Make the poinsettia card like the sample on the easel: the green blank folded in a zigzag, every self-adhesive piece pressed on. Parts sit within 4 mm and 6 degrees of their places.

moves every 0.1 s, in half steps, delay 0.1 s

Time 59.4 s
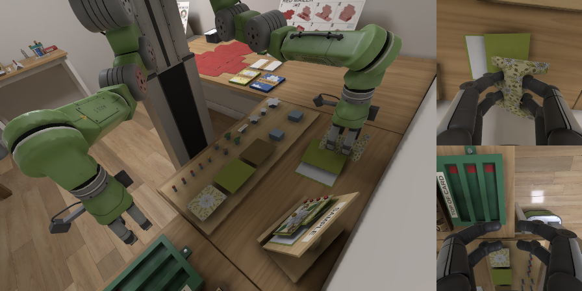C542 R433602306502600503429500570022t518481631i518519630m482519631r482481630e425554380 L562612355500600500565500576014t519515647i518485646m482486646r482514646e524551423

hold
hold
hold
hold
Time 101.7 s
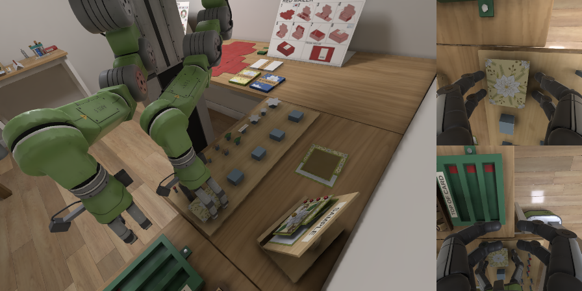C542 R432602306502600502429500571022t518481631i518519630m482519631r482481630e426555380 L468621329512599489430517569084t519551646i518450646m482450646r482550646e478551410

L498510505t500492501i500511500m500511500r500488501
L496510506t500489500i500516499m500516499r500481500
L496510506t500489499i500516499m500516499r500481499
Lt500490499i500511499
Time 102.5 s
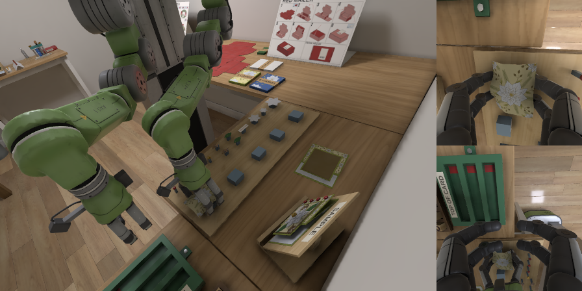C542 R432602306502600503429500571022t518481631i518519630m482519631r482481630e426555380 L467622329510599490429514569053t518538646i518468646m482468646r482530645e478551410

Lt500507500i500489500m500489500r500512500
Lr500510500
L502504504t500508500i500490500m500490500r500511500
Lt500509501i500492500m500492500r500512501e497508504
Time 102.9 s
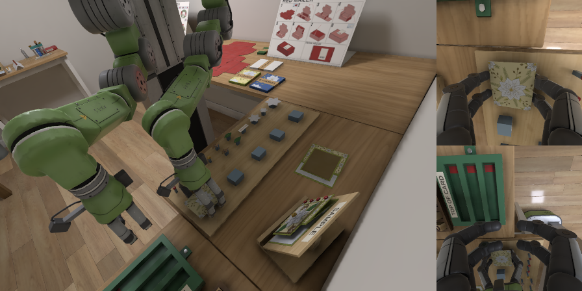C542 R432602306502600502429500571022t518481631i518519630m482519631r482481630e426555380 L467622329510599489429515569066t518540646i518459646m482459647r482538646e478551410

L501502506t500510500i500492500m500492500r500512500
L500500504t500509500r500512500
L502500504t500508500m500496500r500512500
L504498500t500506500r500511500
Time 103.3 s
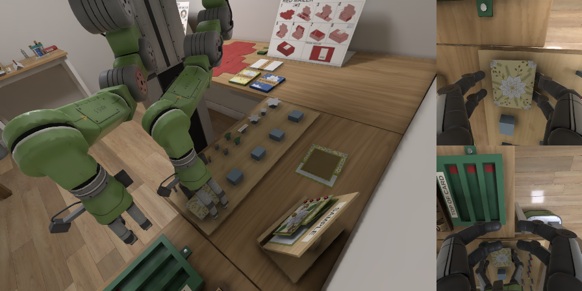C542 R433602306502600503429500571022t518481631i518519630m482519631r482481630e426555380 L468621329511599490429515569083t518549646i518450647m482450647r482546646e478552410

L504498500t500501500r500510500
L504498500t500499500
L504498500
hold
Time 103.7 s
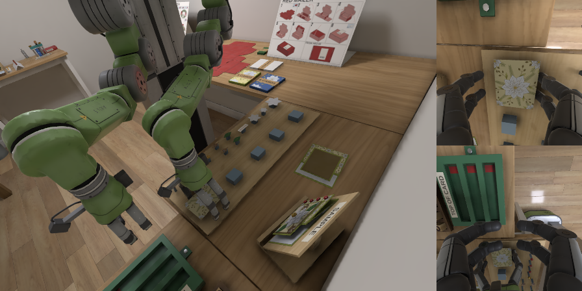C542 R432602306502600503429500571022t518481631i518519630m482519631r482481630e426555380 L468621328511599490429515569088t518553646i518449646m482448647r482554647e479551410

Lr500502500
Lr500501500
Lr500499500
hold
Lr500498500
Lr500497500
Lr500497500
L498496505r500497500
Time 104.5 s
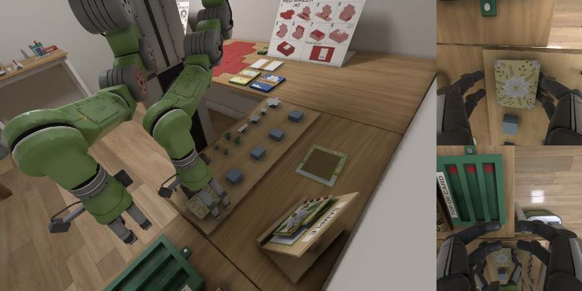C542 R432602306502600503429500571022t518481631i518519630m482519631r482481630e426555380 L469621328511599490429515569088t518552647i518449646m482448647r482555646e479551410

L495494507
L493494508
L494496510t500497500i500503500m500503500r500496500
L497496508504500503500t500495500i500504500m500505500r500494500
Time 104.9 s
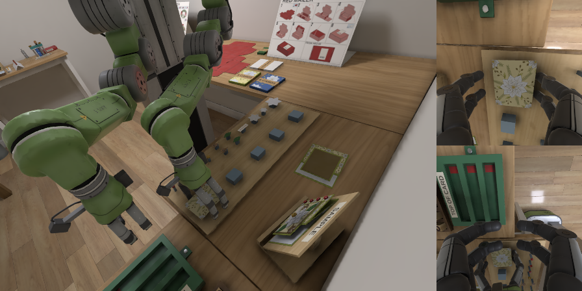C542 R432602306502600503429500571022t518481631i518519630m482519631r482481630e426555380 L468620329511599490429515569088t518552647i518449646m482448647r482553646e478551410

L498496505506498508500i500504500
L499494503508496512500t500501500m500501500r500498500
L500498504510496511500t500501500i500503500m500502500r500497500
L499494503510498511500i500501500m500501500r500499500
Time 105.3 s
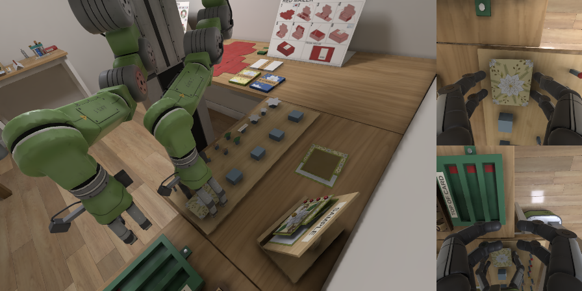C542 R432602306502600503429500571022t518481631i518519630m482519631r482481630e426555380 L467620329505600495427507568081t518549647i518452646m482452647r482548646e479549409

L500496504509498509500t500499500i500503500m500503500r500497500
Lt500498500m500503500
L500498504501500502500t500497500i500499500m500499500r500501500
Lt500498500m500499500
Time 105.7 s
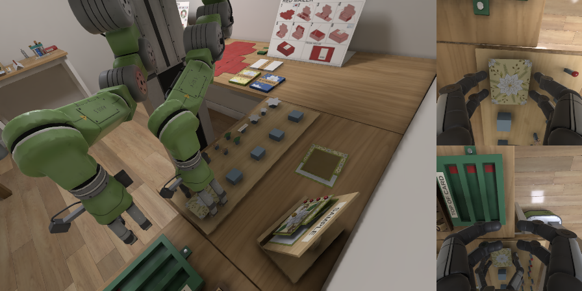C542 R432602306502600503429500571022t518481631i518519630m482519631r482481630e426555380 L467620330500600500426500568077t518548647i518455646m482455647r482545646e481546405

Li500498500m500498500
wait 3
Lt500497500i500503500m500503500r500497500
Lt500495500i500505500m500505500r500494500
L499500503t500495500i500505500
Lt500499500i500503500m500502500r500497500
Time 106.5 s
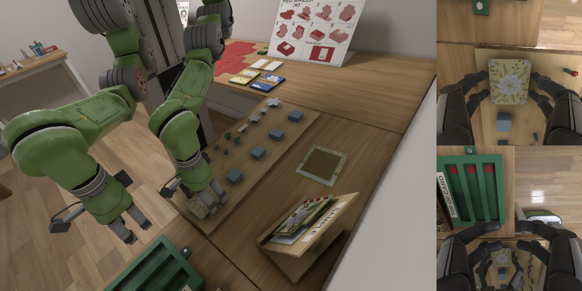C542 R432602306502600503429500571022t518481631i518519630m482519631r482481630e426555380 L467620330500600500426500568072t518544647i518456646m482456647r482544646e481546405

Lt500498500i500503500m500503500r500497500
hold
Li500503500r500497500
hold
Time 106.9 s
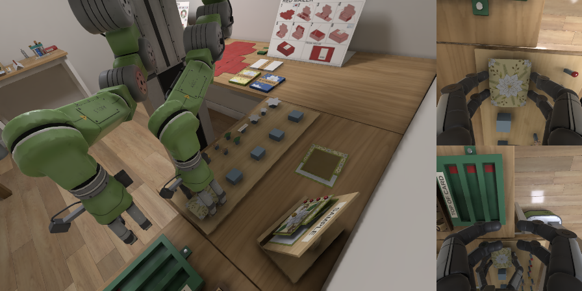C542 R432602306502600503429500571022t518481631i518519630m482519631r482481630e426555380 L467620330500600500426500568068t518542647i518458646m482458647r482541646e481546405

Lt500498500i500503500m500503500r500497500
Lr500498500
Li500501500m500502500r500499500
hold
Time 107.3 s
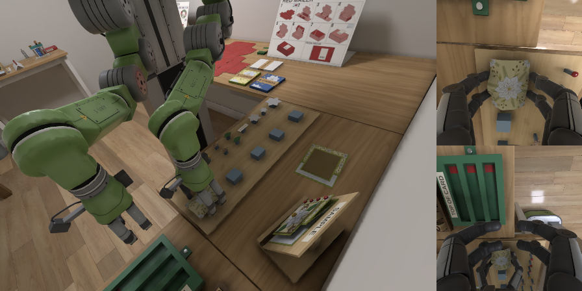C542 R432602306502600503429500571022t518481631i518519630m482519631r482481630e426555380 L467620330500600500426500568064t518540647i518461646m482460647r482539646e481546405

L502494504
L502490504m500499500
L502476504
L508466507
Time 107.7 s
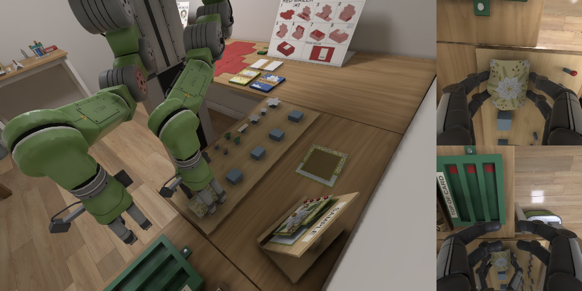C542 R432602306502600503429500571022t518481631i518519630m482519631r482481630e426555380 L467619330500600500426500568063t518540647i518461646m482460647r482539646e481545405

L539468514500498500500e521506514
L571478525r500501500e535522525
L592490532
L598498534i500499500
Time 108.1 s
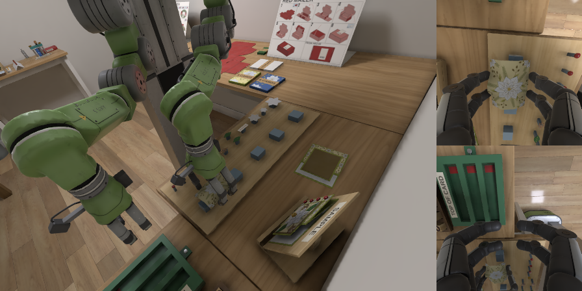C542 R432602306503600503429500570022t518481631i518519630m482519631r482481630e426554380 L477613333500600500426500567063t518540647i518461646m482460647r482540646e485547409

L598500534502498499500
L597500532
L597500532
L597500532500498500500
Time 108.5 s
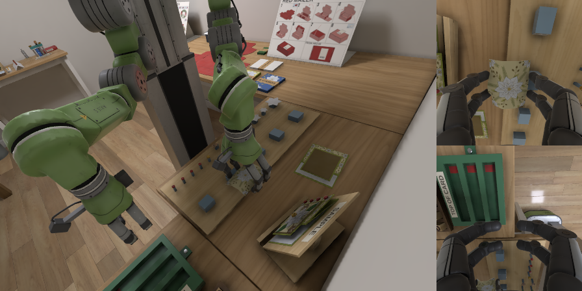C542 R433602306503600503429500571022t518481631i518519630m482519631r482481630e426554380 L498613339500600500425500567064t518540647i518460646m482460647r482540646e495551416

L598498534
L598500534
L597500532e539512514
L597500532e540510513
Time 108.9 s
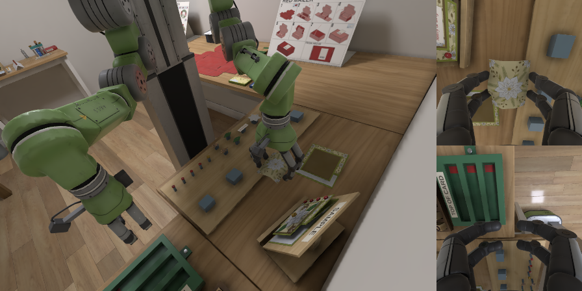C542 R433602306503600503429500571022t518481631i518519630m482519631r482481630e426554380 L520613346499600500425500566064t518540647i518460646m482460647r482540646e504554422

L598500534502498499500e539506511
Re501498497 L597498532e540504509
L595500533499498498500
L590500531
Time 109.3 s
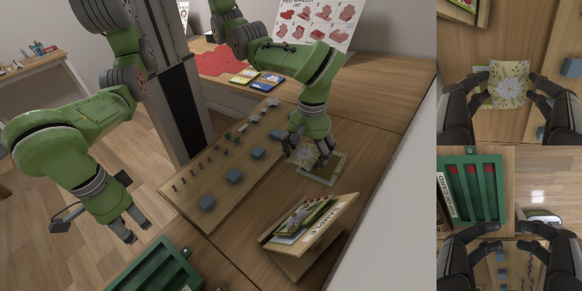C542 R432602306502600502429500571022t518481631i518519630m482519631r482481630e426555380 L541614352499600500424499565064t518540647i518460646m482460647r482540646e512556424

L569498526
L547498519
L523500511
hold
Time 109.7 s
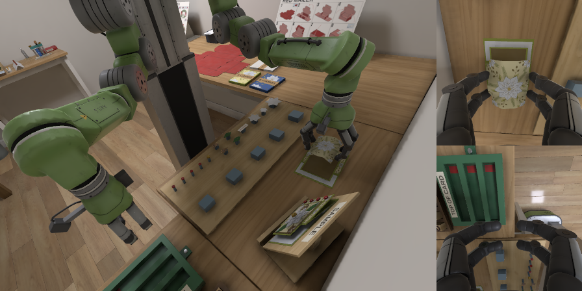C542 R433602306502600502429500571022t518481631i518519630m482519631r482481630e426555380 L554614357500600500424500565064t518540647i518460646m482460647r482540646e519556426

hold
hold
hold
L501498502
L500498500
